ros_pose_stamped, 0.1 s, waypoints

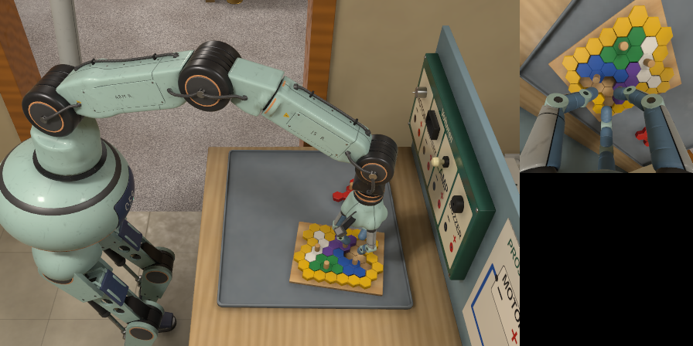R 631 -141 889, -3 -1 -100, -40 92 0, 27, tips 0 -23 147, 18 10 147, -18 11 147. Base. Camera 484 -912 1898, -6 69 -72, 100 8 -1
pose: {position: {x: 0.6315, y: -0.1412, z: 0.8891}, orientation: {x: 0.203, y: -0.979, z: 0.003, w: 0.017}}
gripper: {position: 0.0271}
thumb: {thumb_x: 0.0000, thumb_y: -0.0227, thumb_z: 0.1469}
index: {index_x: 0.0183, index_y: 0.0102, index_z: 0.1465}
middle: {middle_x: -0.0180, middle_y: 0.0106, middle_z: 0.1466}
base: {forward: 0.0000, left: 0.0000, turn_left: 0.000}

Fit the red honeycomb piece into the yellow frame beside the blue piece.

pose: {position: {x: 0.6319, y: -0.0349, z: 0.9012}, orientation: {x: 0.197, y: -0.980, z: 0.001, w: 0.013}}
gripper: {position: 0.0285}
thumb: {thumb_x: 0.0000, thumb_y: -0.0221, thumb_z: 0.1469}
index: {index_x: 0.0197, index_y: 0.0109, index_z: 0.1466}
middle: {middle_x: -0.0192, middle_y: 0.0114, middle_z: 0.1462}
base: {forward: 0.0000, left: -0.0008, turn_left: 0.000}
